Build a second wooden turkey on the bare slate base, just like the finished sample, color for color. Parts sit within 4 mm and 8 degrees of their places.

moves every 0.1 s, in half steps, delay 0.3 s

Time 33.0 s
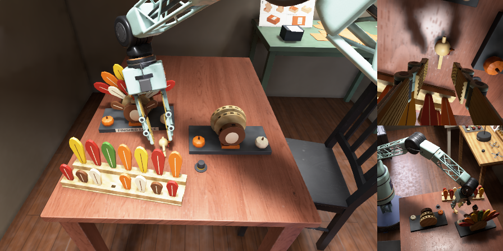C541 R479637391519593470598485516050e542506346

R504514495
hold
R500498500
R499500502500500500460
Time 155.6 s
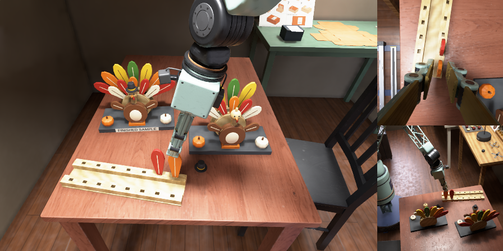C541 R495614357474597504514500599027e581446304

hold
hold
R500500500500500500473
hold
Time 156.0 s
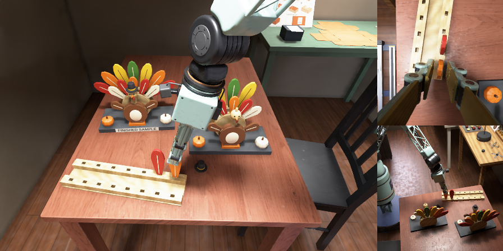C541 R495621357474597504514500599027e577449307

hold
hold
hold
hold
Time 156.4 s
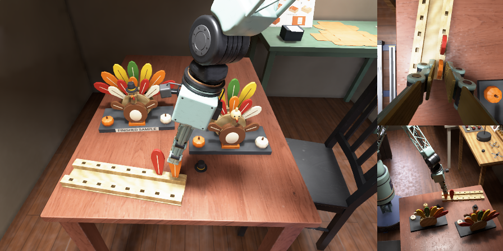C541 R495621357474597504514500599014e577449307

R500494500
R500472500
R503448503
R522434511498500499500
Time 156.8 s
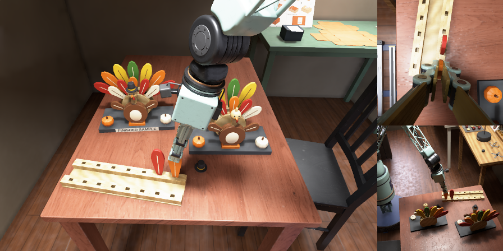C541 R495621357474597504514500599007e577449307

R543434524494498498500
R566442537490496499500
R581450544487496499500
R588458548486496501500
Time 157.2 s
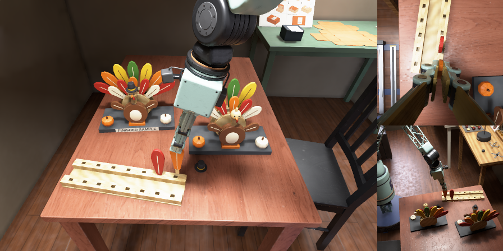C541 R498611359474597503514500599007e582445304

R590458549486496501500
R591462551486494504500
R591464551485494505500
R591464551486494509500
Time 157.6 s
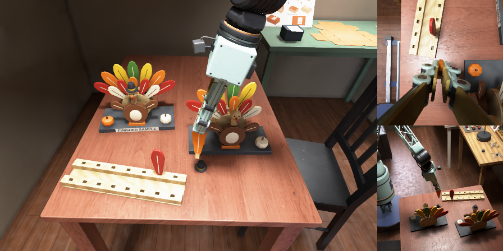C541 R514600368473596495511508599007e595441306

R591466551487494512500
R591468551490494518500
R590470555491496519500
R590470555493496523500
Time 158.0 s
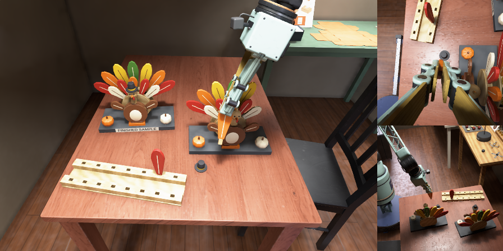C541 R533592378467593485506518598007e608439312

R590472555496496526500
R592476556500498527500
R590478558503498527500
R590480561507500528500
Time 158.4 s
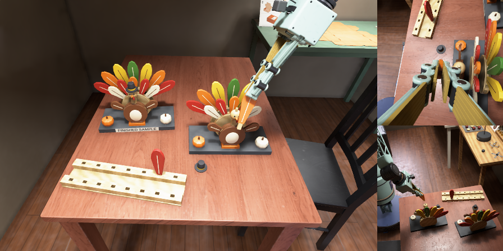C541 R552585389453586479500524597007e621439319

R589486562510502528500
R585498567512504526500
R577514570514504526500
R545542566516504524500
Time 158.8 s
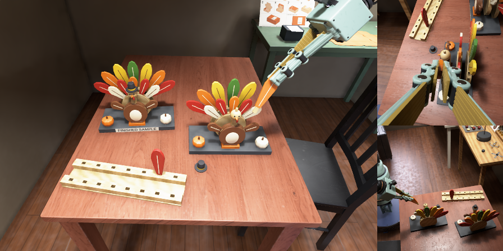C541 R571580401437575481494520598007e635441326

R513568554516506522500
R480578535515506516500
R467566514514506512500
R465548501510506506500
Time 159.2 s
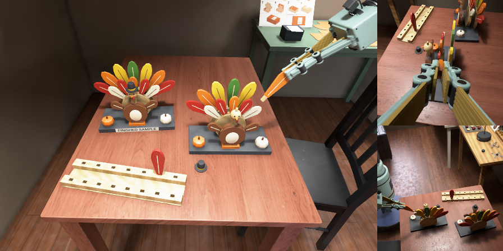C541 R584585415424564489494509599007e648446338

R472534499506506502500
R483518498
hold
hold
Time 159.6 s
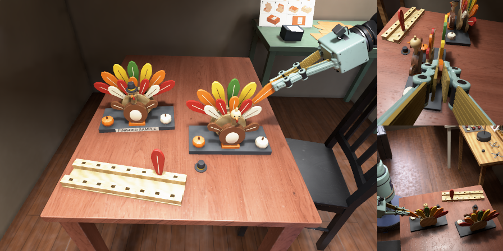C541 R578597418418557496496501600007e648455349

hold
R493510499502500501500
R487516499
R484516500
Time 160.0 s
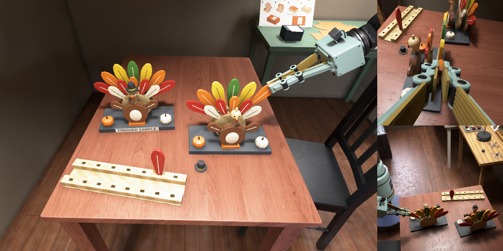C541 R576599418418558498497500600007e647455350

R486510498
R487510499
R487514499
R486518501
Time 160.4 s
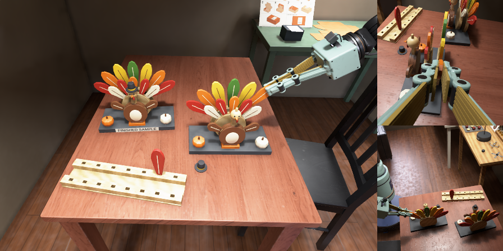C541 R574601418418557498497500600007e646456352

R484520500
R489514501
hold
hold
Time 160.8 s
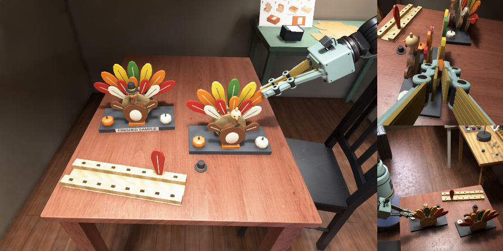C541 R571605418418557498497500600007e644458353

R498502499501500498517
hold
hold
R499502502498500499500
R500500500
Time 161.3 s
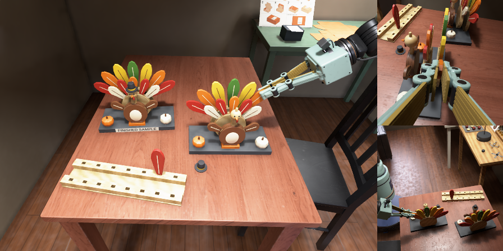C541 R570606417418557498497500600007e643459354

hold
R503496500
R518476500
R533454499
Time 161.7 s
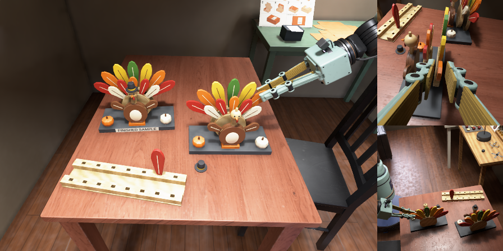C541 R570606417418557498497500600024e643459354

R527434487501500496500
R501432472501502490503
R459444453499502486500
R427462444497502482500
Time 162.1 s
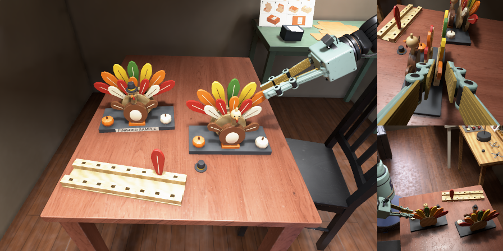C541 R573601417418557498497500600024e645456351

R410480439497502479500
R407486439499504477500
R407496442499504477500
R406500444499504477500
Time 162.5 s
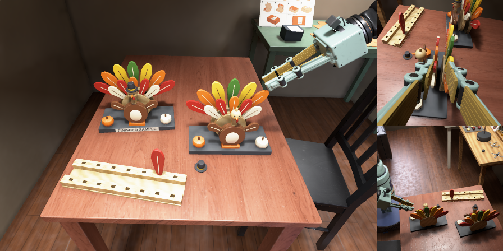C541 R567590409424564499499500600027e640445335

R407504445499504477500
R410506445499504477500
R410508448500504479500
R410510448500504479500
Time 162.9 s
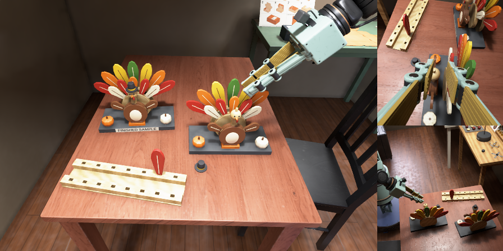C541 R548589397435576500503502600027e627438320

R409516446500506476500
R407520448500506476500
R406522447499504477500
R406524447497504479500
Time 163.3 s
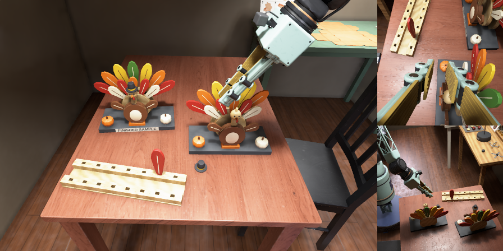C541 R529591386449586501506502600027e615437310

R406528447499504480500
R407532448499506480500
R412536449499506483500
R413540450498504485500
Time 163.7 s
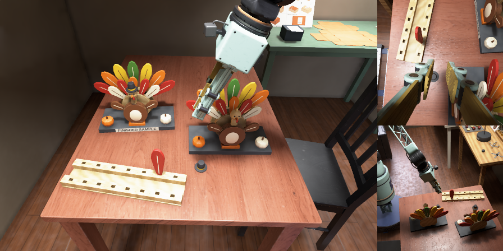C541 R510595375465594502510501600027e599439306

R425542458499502489500
R440544466499502492500
R463538476500502494500
R481534489
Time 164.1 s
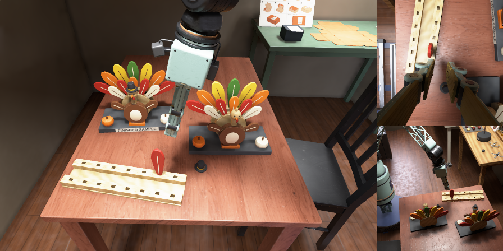C541 R491602364479598502513500599027e581446305

R496524499
hold
hold
hold
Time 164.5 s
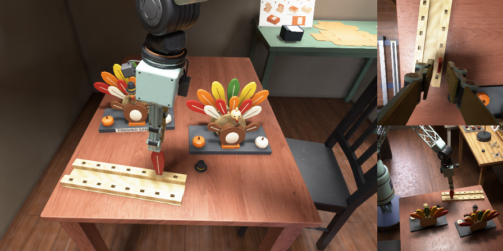C541 R482611359486599503515499599027e569453305

R500522500
R500542500
R500548500
R500536500
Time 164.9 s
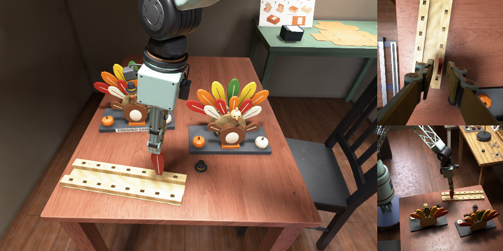C541 R482612359485599502515500599027e569453306

R500520500
R500508500
hold
R500498500500500500473
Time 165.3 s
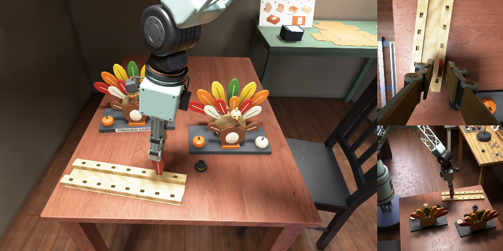C541 R482620359485599502515500599027e566456308

hold
R500500500
hold
hold
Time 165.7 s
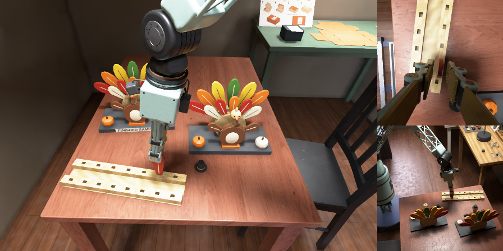C541 R482621359484599502515500599026e566456308

hold
R500496500
R500472500
R506446502
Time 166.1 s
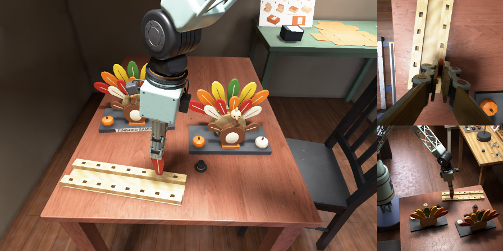C541 R482621359485599502514500599007e566456308

R532434512494498498500
R561446524489496498500
R587460537481494497500
R602472542479494497500
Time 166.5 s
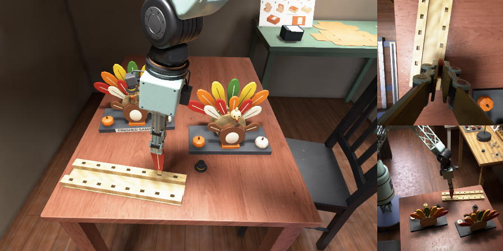C541 R483613360484599503514500599007e568454307

R606480545477494499500
R609482542476492500500
R611484544475492504500
R609488545474492509500
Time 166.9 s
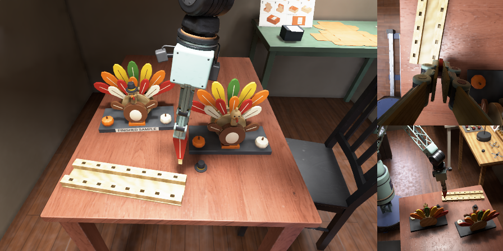C541 R501606367485598491511511599007e580449311

R609488545474492514500
R608490544476494519500
R605490544479496524500
R601492543482496527500
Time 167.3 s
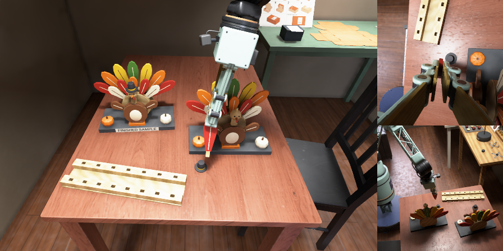C541 R523602376479594474504528596007e593448322

R599492542485498529500
R596492542488500532500
R596492542494500534500
R598494543497502537500
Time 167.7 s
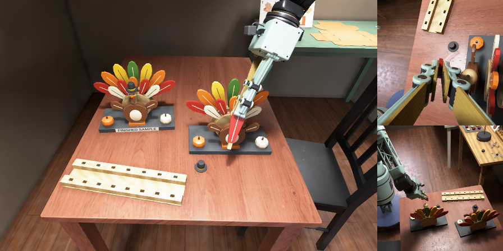C541 R544600385464585461495540592007e609450335

R596496545501506538500
R597498548507508538500
R594500545511510536500
R592500546512512535500
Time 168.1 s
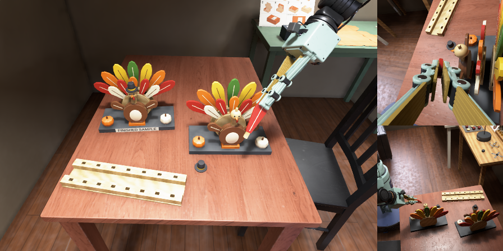C541 R565598394443571459485540590007e627454346

R591504551516514533500
R590510555519514530500
R575526557520516528500
R551546560523518525500
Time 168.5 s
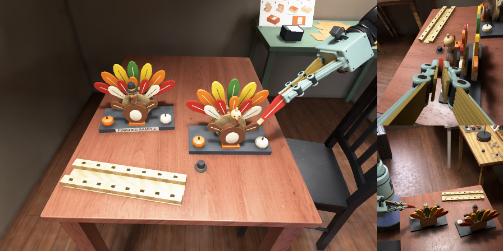C541 R584598404423556470483528594007e647458354

R508558552523518523500
R466556529520516517500
R445546511515514510500
R452532500510510504500
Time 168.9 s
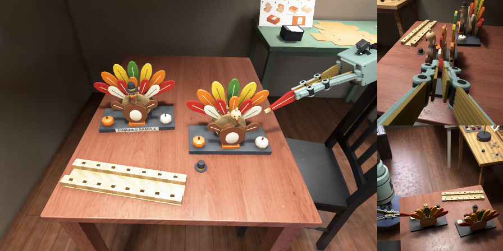C541 R598604416410542486490510599007e663467363

R470516498506506500500
R484506497
hold
hold
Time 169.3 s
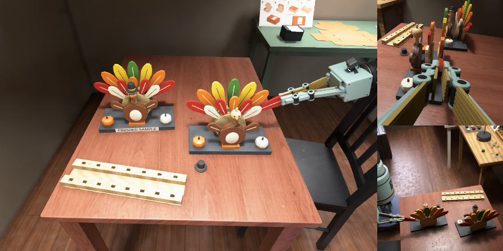C541 R589613418407535497497500600007e663475371

R490506499
R483512498
R480510498
R483506498
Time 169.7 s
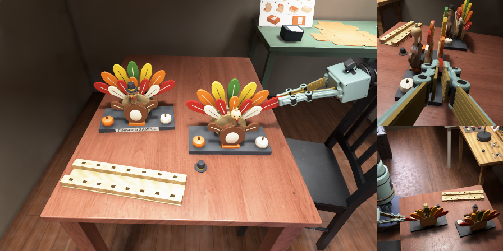C541 R588613418407536498497500600007e661475371

R483506498
R483510498
R480512498500500500500
R479512500
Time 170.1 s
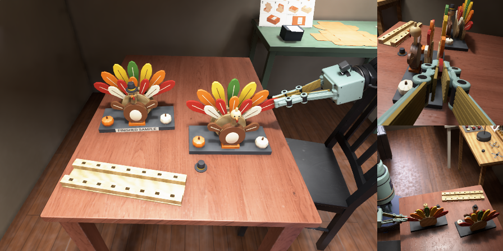C541 R584615418407536497497500600007e659476372

R484508500
hold
hold
R498502499500500500517
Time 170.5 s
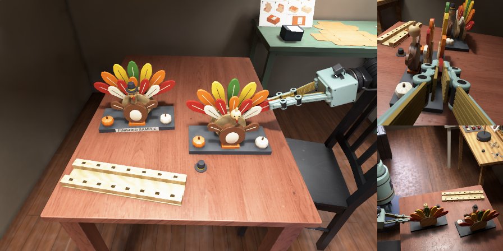C541 R580617418407536497497500600007e657478374

hold
hold
hold
R504498501
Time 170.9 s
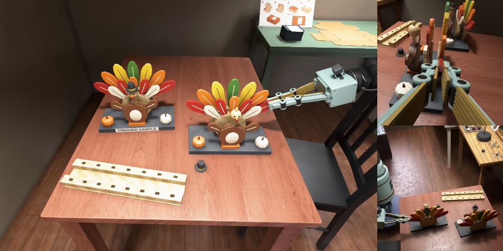C541 R580617418407535497497500600009e656478374

R526486501
R548470497501498498500
R558456474504494493500
R546454447506490484526
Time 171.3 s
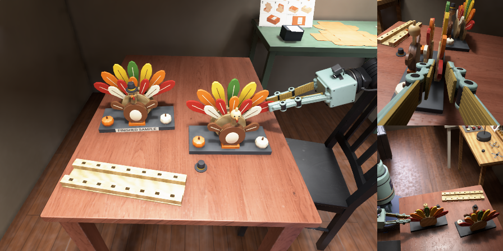C541 R580617418407536497497500600024e656478374

R512460420510486477500
R480472408512482471500
R453484405512480468500
R439492412512478465500
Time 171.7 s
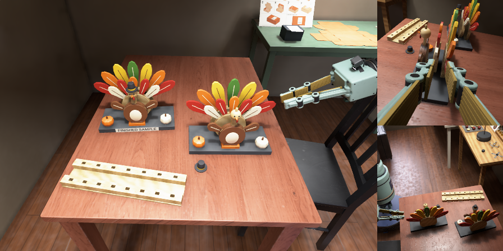C541 R591609411409542495493497600029e661469365

R431500421512478465500
R427504431513478467500
R428508442513478467500
R426510451512480468500
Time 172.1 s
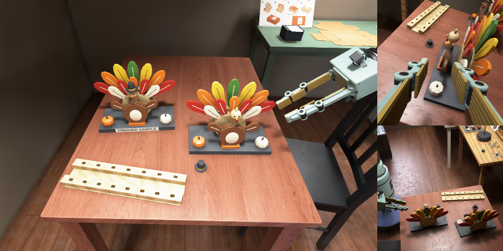C541 R581606392421561490480490597050e650452346

R426512459512482468500
R427514465512482471500
R426518469514482472500
R426522472514482472500
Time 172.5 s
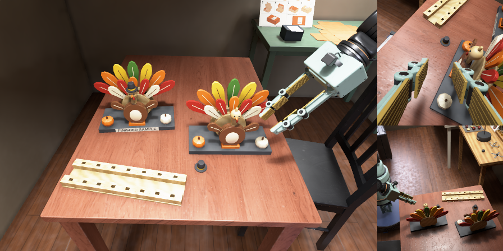C541 R565608380439578486464488592050e633443331

R422524477514484472500
R421526481514484472500
R420532485514484472500
R416536490514482472500
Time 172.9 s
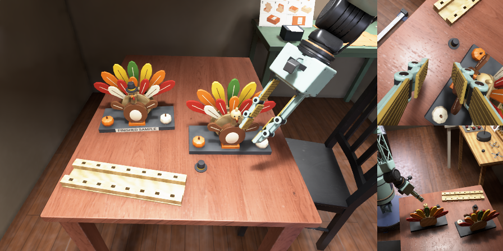C541 R550612374459590487449489585050e617441322

R410544493514482472500
R408552499515484473500
R416560501513486476500
R435564504511488481500
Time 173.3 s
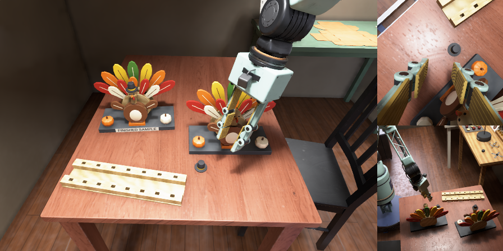C541 R533619371480598491437494577050e599445319

R455560506509490487500
R479548503508494494500
R494536500504498498500
R501518498
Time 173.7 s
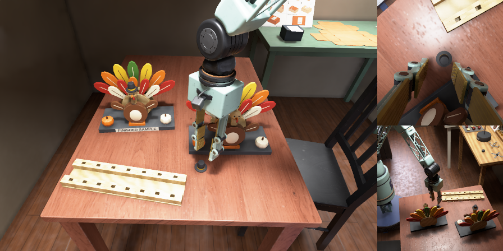C541 R517631372498600498429500570050e577456320

R502506501
hold
hold
R500526500
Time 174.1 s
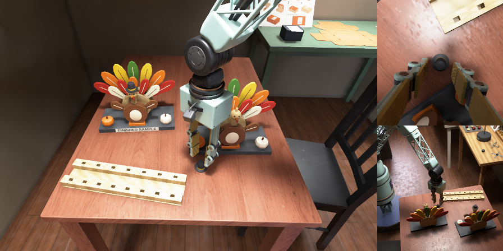C541 R515637372501600500427501569050e570461322

R499548502
R499558502
R503542500
R502524501
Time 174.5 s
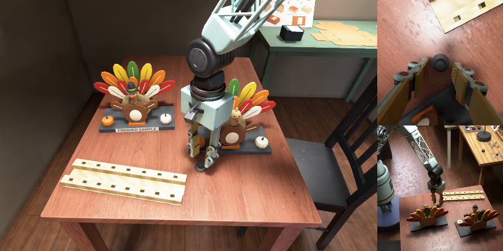C541 R515640372500600500427500569050e569462323

hold
hold
R500500500502500501462
hold
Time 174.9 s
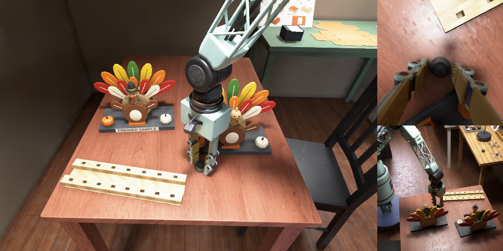C541 R515648373500600500427500569050e565467327

hold
hold
hold
hold
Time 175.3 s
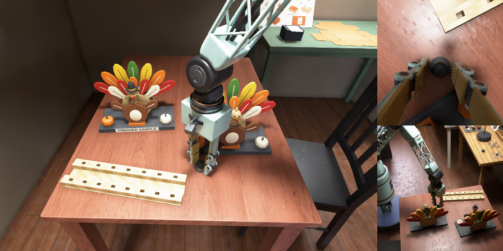C541 R515648373500600500427499569046e565467327

hold
hold
R500494500
R500468500
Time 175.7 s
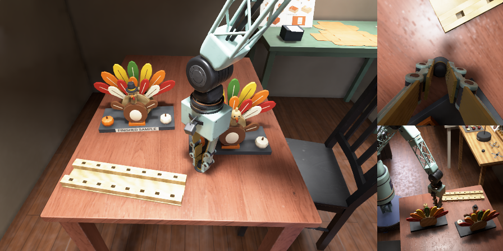C541 R515648373500600500427499569024e565467327

R504438501
R512410508
R522402517
R531396525
R536400529
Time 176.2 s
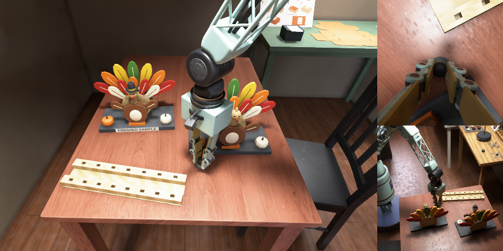C541 R515642373499600501427499569024e568463324

R541402536
R544406538
R549408541
R552412543
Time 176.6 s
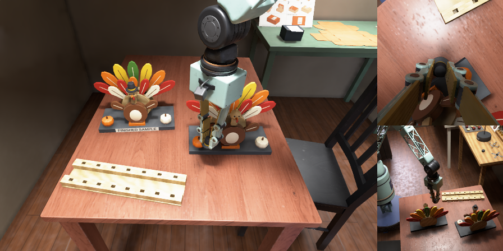C541 R521621377498600501427498569024e581452318

R556418549
R556430549
R551462545
R544498538
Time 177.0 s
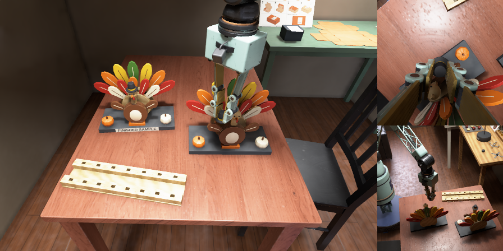C541 R531601385498600501427498569024e593445314

R527526524
R512532511
R502522501
R500508500501498498500
